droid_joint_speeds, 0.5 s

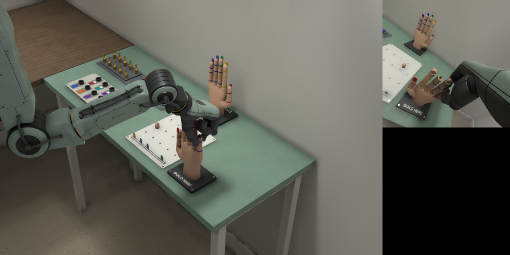R joints 12 -1 112 14 -76 -24, 557 -40 166, 2 -3 -100, 98 21 2, 0, tips 17 43 147, 22 71 149, 9 54 76, -13 51 68. Torso joints 760. Base. Camera 74 -1067 1066, 32 73 -60, 91 -41 0

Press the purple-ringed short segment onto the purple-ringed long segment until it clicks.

[0.00, 0.00, 0.02, 0.00, -0.03, 0.00, 0.99, -0.011, -0.048, 0.017, -0.006, 0.045, 0.016, 0.000, 0.000, 0.000, 0.000, 0.000, 0.000, 0.001, 0.000, 0.000, 0.000]
